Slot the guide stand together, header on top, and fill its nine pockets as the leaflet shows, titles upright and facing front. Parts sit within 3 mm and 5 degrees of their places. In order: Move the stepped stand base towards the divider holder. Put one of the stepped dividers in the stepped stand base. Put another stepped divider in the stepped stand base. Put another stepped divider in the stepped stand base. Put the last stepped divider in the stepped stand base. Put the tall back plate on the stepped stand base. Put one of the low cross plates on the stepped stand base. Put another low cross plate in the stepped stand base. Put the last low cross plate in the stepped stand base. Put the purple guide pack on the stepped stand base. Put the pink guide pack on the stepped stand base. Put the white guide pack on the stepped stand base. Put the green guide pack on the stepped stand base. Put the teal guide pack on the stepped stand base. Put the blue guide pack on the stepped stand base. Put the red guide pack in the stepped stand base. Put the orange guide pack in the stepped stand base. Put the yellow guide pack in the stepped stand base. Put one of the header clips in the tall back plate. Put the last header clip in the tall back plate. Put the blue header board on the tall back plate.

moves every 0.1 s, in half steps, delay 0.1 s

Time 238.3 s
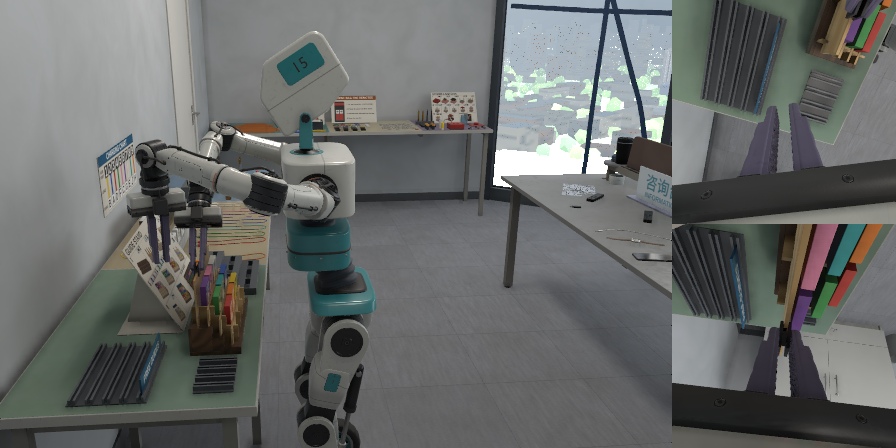C518 R401660641505579438600500508012e401588756 L389639602499600501586500551014e458588576

R500510500
R500510500
R500508500
hold
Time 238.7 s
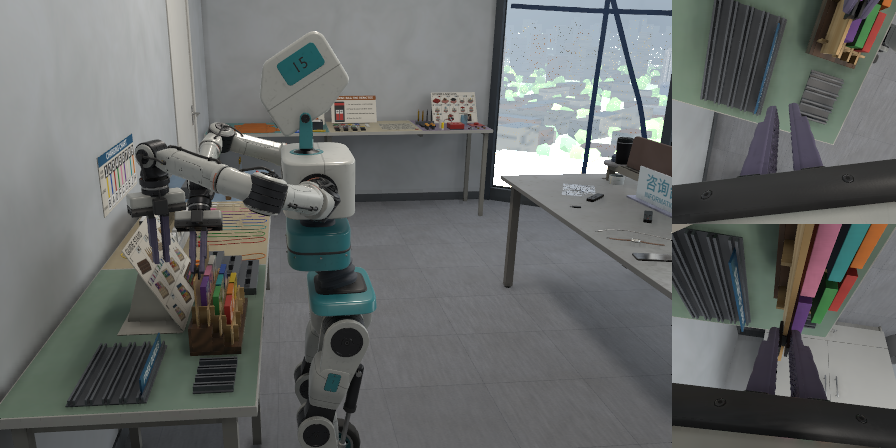C518 R401662641505579438600500508012e400589755 L389639602499600501586500551014e458588576

hold
R500500500500500500500
hold
hold
hold
R500500500500500500521
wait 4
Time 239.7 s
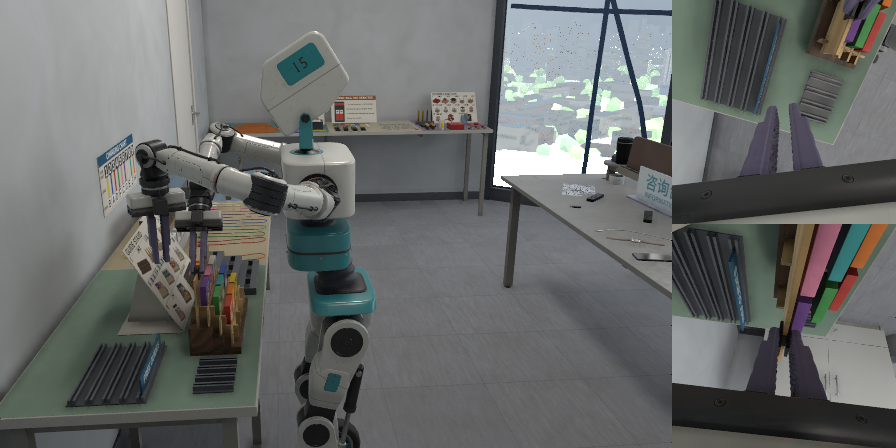C518 R401662641505578438600500508016e400589755 L389639602499600501586500551014e458588576

hold
R500492500
R500474500
R498454508502500499500
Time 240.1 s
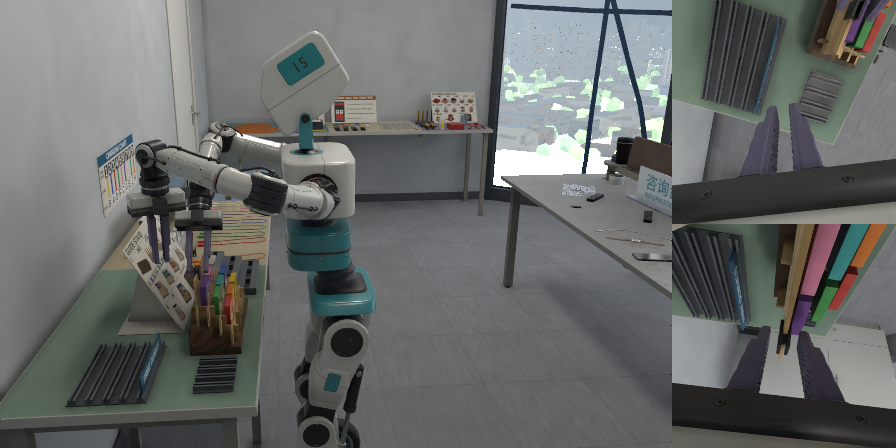C518 R401661641505578438600500508033e400588756 L389639602499600501586500551014e458588576

R493436532504500499500
R486438558507498500500
R480464584510496500500
R477494601510494500500
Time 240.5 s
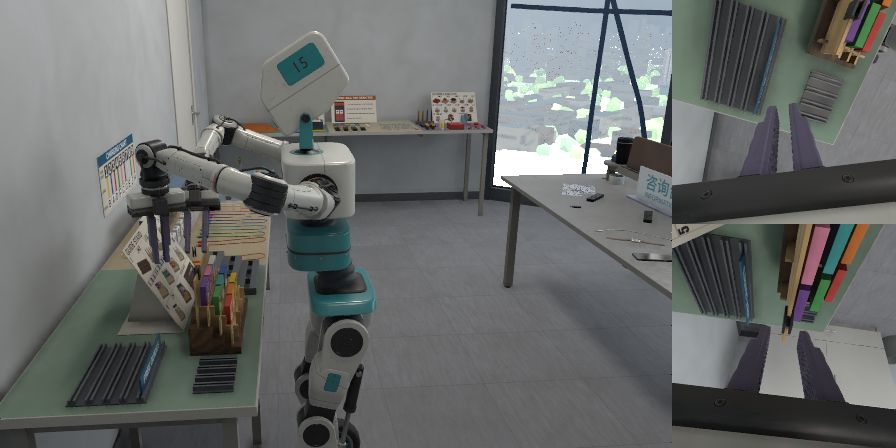C518 R399649651505581441600500508033e402583763 L389638602499600501586500551014e458588576

R476510606513494501500
R474520607513494501500e510506575
R474524607513494501500
R476526606513494501500
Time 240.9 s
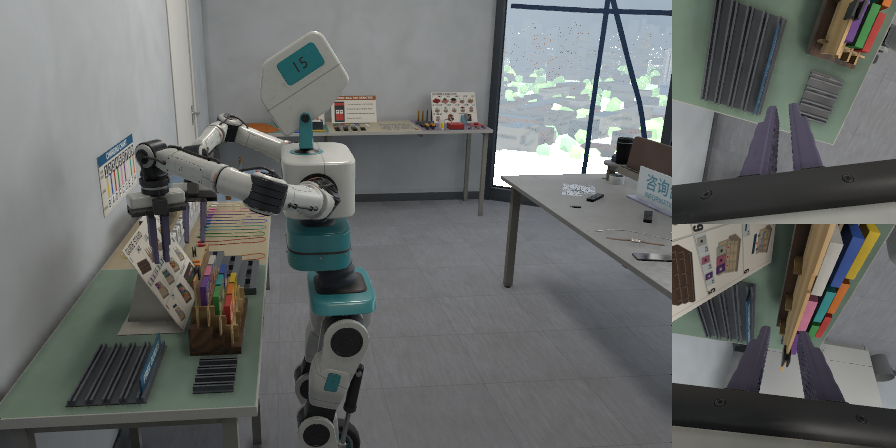C518 R393650671506585447599501512033e403584780 L389638602499600501586500551014e458588576

R476530606514496500500
R476530606514496500500
R476528606513494501500
R473528606513494501500e527512557
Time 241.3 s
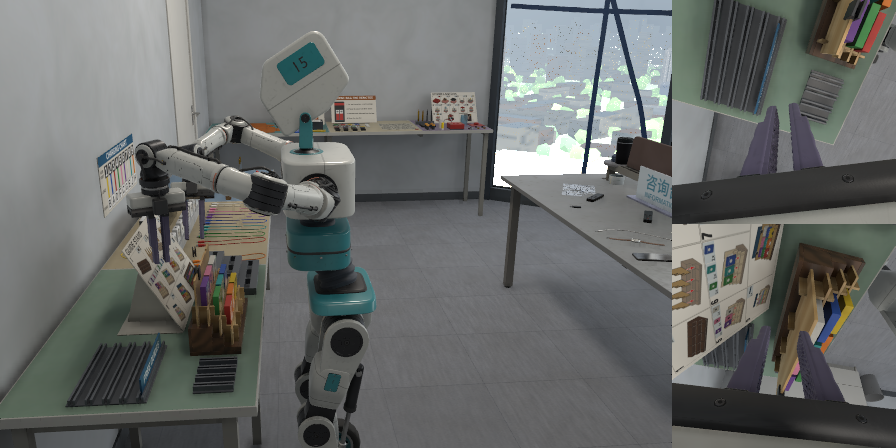C518 R387657697507590456599500516033e407588795 L389639602499600501586500551014e458588576

R473528606513496501500e529510553
R475526605514496503500e528512548
R475528605514494503500e529514546
R473528606511494502500e528514541
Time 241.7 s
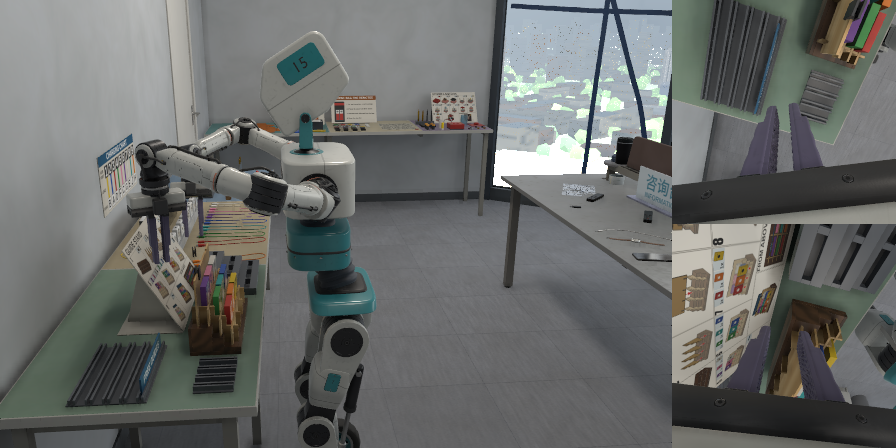C518 R381663721507593465598500520033e413592808 L389639602499600501586500551014e458588576

R473528606511496502500
R475526605514496503500
R475526605514496503500
R475526605514494503500
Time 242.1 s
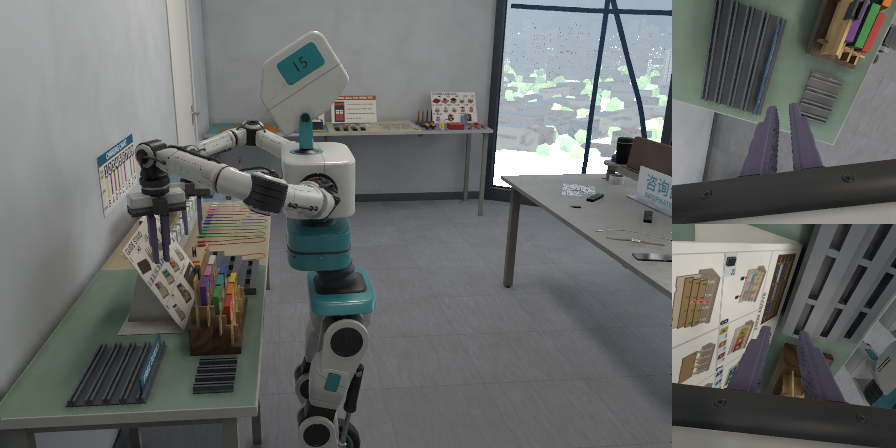C518 R375669744506596473597500524033e419595817 L389638602499600501586500551014e458588576

R473528606514494503500e523510523
R473528606512496504500e525506522
R475526605512496504500
R475526605512496504500
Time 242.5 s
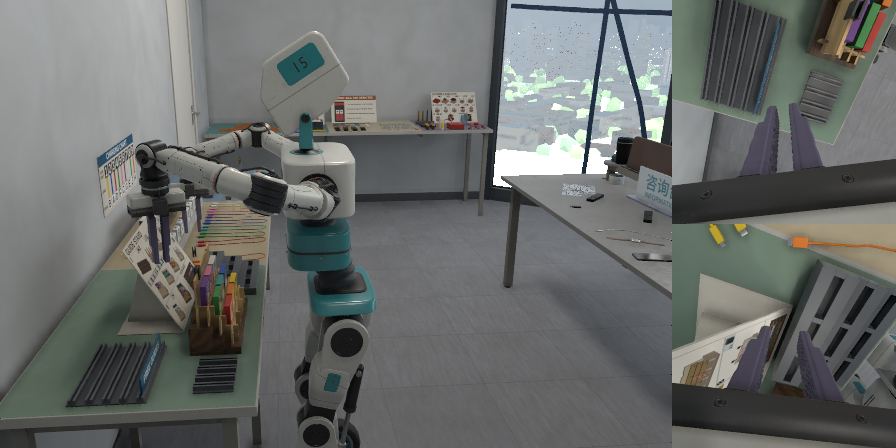C518 R369675767505598482596500527033e425598823 L389639602499600501586500551014e458588576

R473526606512496504500
R473526606512496504500
R475528605512494504500
R475532605512494504500e505504504
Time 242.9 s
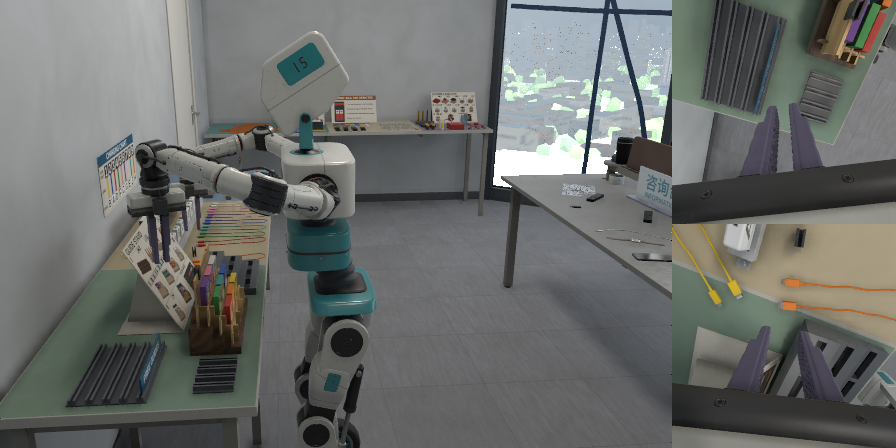C518 R363681791503599490595500531033e429601827 L389638602499600501586500551014e458588576

R474536600512496504500e501508502
R476540589512496504500e497514499
R483546567509498503500e493514497
R487544541
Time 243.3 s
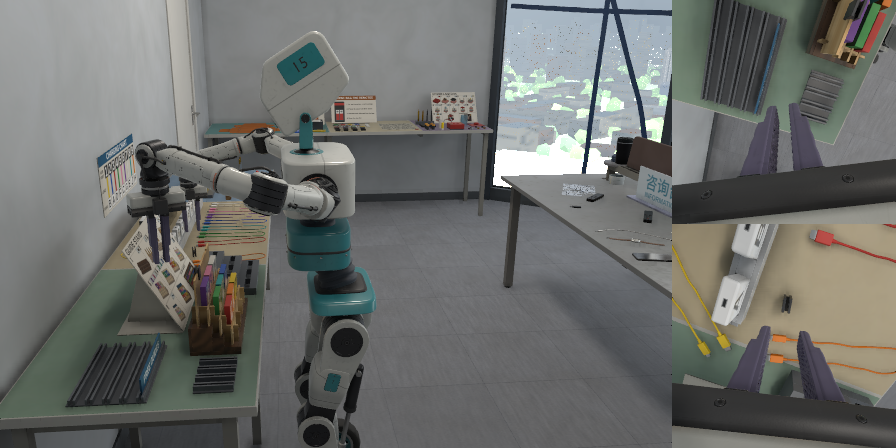C518 R358689812501600498594500534033e429604827 L389638602499600501586501551014e458588576

R494532519504498502500
R498520504
hold
hold
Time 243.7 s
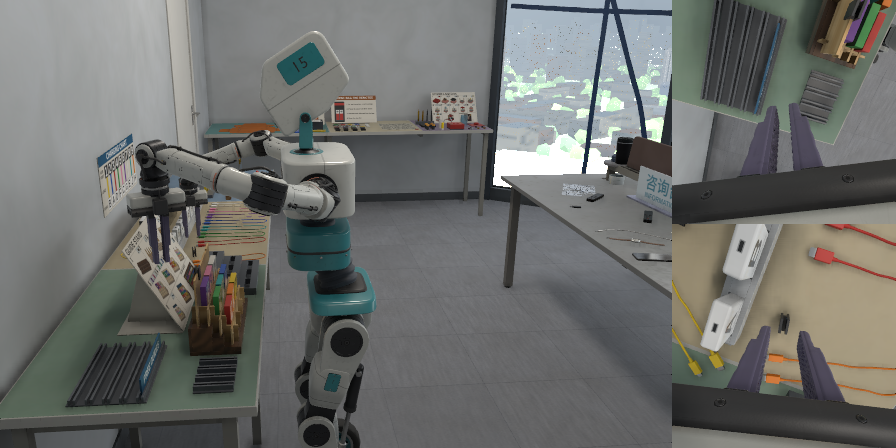C518 R356696815500600500594500535033e427606827 L389639602499600501586500551014e458588576

hold
R500516500498502501500
R500532500498504501500
R502542499500506500500
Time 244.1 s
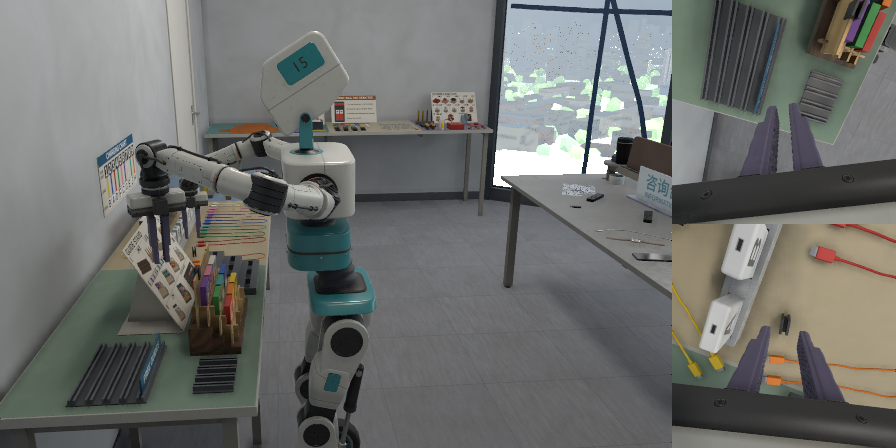C518 R357698815500600500594500534033e427607827 L389639602499600501586500551014e458588576

R501546497500504500500
R500548500
R500546500
R500534500
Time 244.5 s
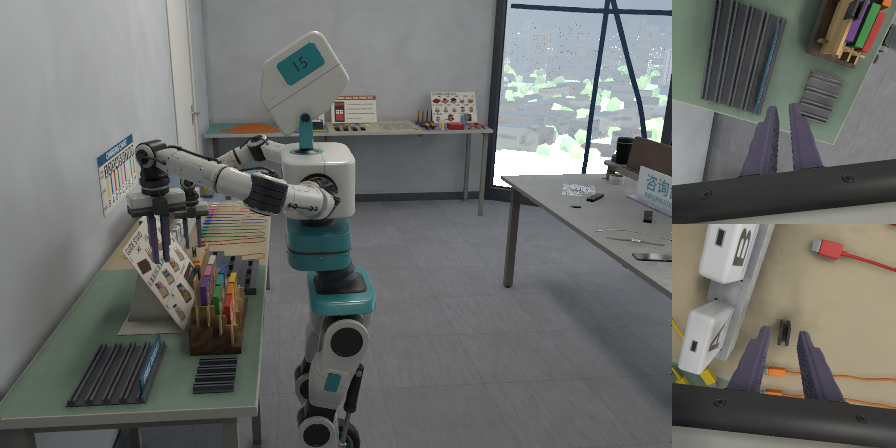C518 R357708815500600500595500532033e425611825 L389639602499600501586500551014e458588576

R500518500
R499506498
R500502500
hold
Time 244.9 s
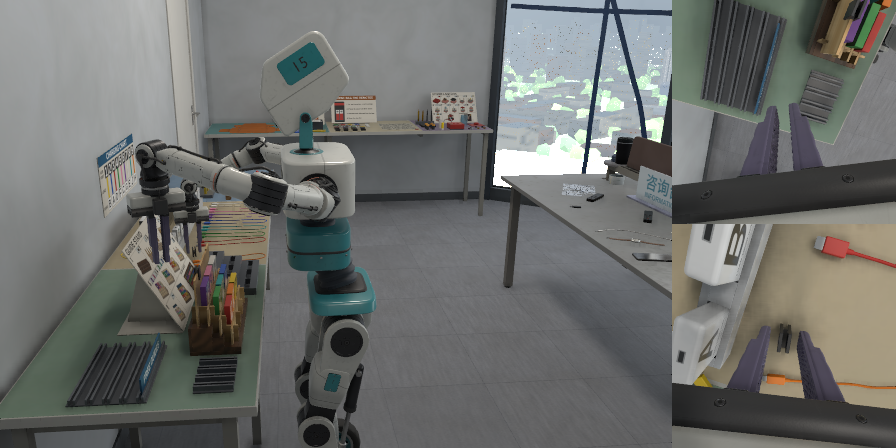C518 R356712815500600500595500532033e424613824 L389639602499600501586500551014e458588576

R500500500500502500466
hold
hold
hold
hold
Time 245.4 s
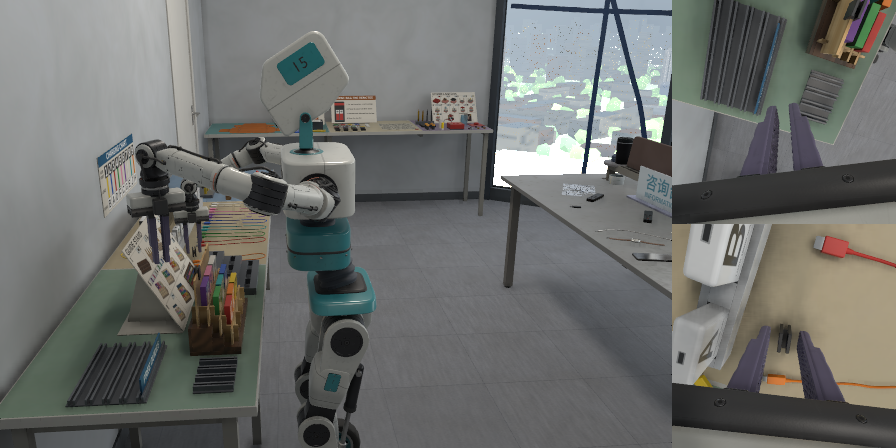C518 R357712815500600500595500531033e424613824 L389639602499600501586500551014e458588576

hold
hold
hold
R500478500
R502452499
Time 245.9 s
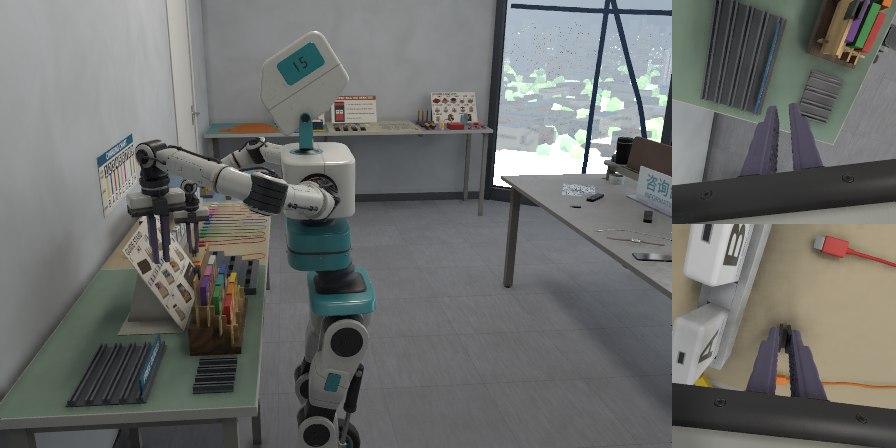C518 R356712815500600500595500531012e424613824 L389639602499600501586500551014e458588576

R503424493
R506410481
R515418451499502498500e515462507
R523436424499504498500
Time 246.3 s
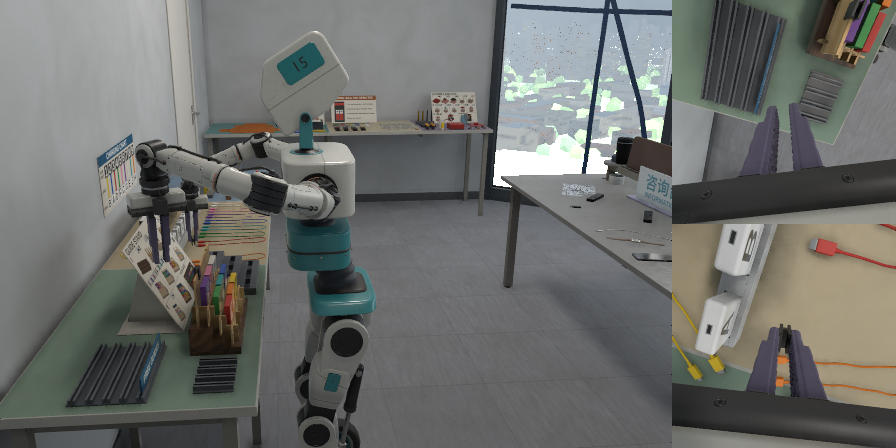C518 R357697813499600500595501531012e428607827 L389638602499600501586500551014e458588576

R527450409501504497500
R529460405501504497500
R530464402499506498500
R529466400497506499500
